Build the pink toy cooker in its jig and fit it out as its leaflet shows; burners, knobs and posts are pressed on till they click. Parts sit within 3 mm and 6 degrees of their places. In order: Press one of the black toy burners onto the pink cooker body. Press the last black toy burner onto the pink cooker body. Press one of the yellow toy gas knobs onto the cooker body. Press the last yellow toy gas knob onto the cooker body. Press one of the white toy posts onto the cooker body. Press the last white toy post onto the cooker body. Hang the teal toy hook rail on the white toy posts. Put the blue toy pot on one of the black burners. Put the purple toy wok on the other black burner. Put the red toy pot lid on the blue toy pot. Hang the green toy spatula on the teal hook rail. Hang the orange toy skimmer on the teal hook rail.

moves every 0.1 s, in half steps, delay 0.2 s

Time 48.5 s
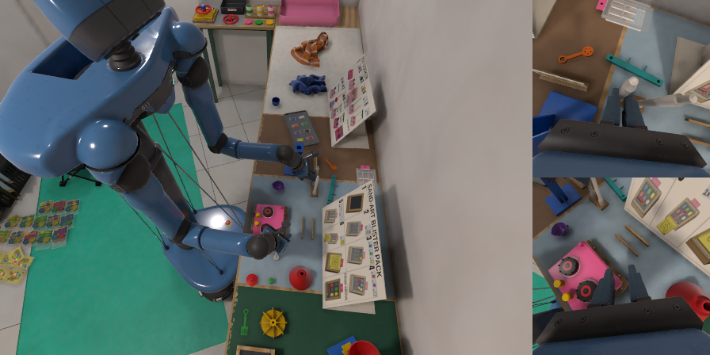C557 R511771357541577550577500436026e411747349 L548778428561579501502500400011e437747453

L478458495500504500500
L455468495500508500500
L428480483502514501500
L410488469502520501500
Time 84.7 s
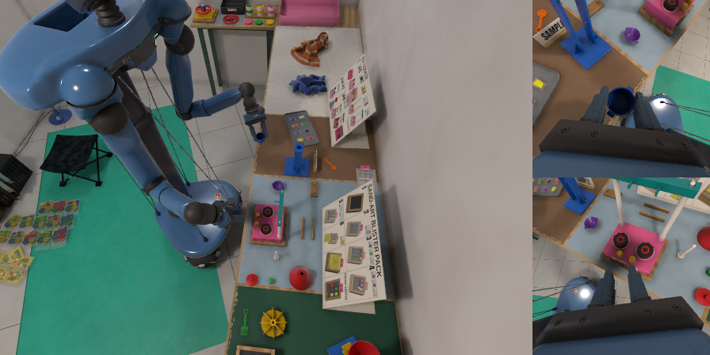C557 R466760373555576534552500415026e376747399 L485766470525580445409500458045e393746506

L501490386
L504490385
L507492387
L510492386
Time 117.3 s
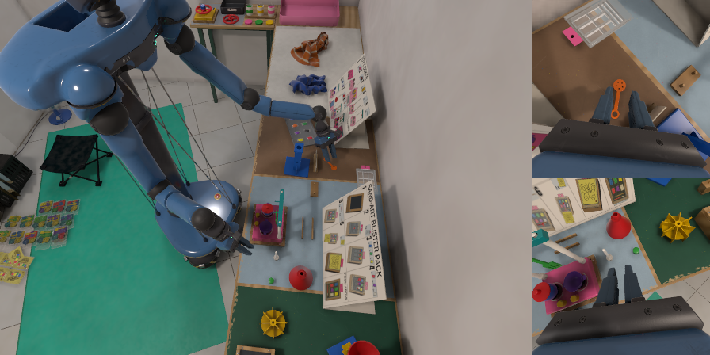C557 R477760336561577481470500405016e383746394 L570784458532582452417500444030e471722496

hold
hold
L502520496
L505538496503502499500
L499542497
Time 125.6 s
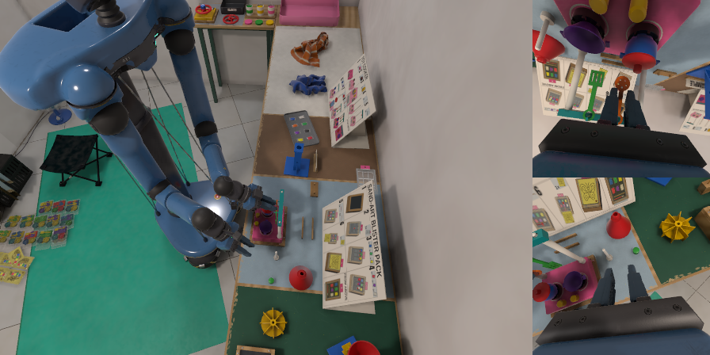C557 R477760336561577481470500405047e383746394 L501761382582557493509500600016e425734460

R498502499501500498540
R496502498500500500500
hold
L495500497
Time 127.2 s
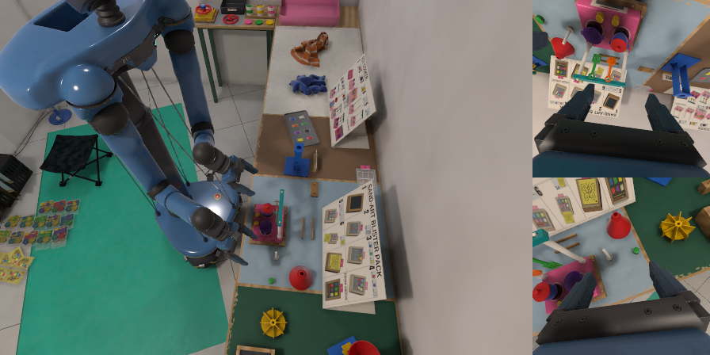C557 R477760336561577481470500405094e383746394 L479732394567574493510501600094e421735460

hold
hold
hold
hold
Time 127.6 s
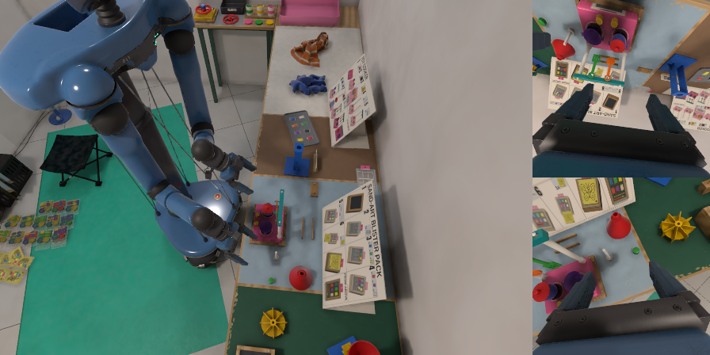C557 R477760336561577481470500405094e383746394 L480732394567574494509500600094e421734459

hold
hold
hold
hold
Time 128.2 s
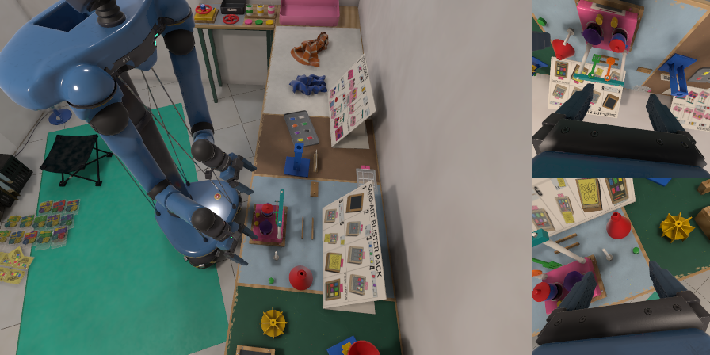C557 R477760336561577481470500405094e383746394 L480732394567574494509500600094e421734459

done
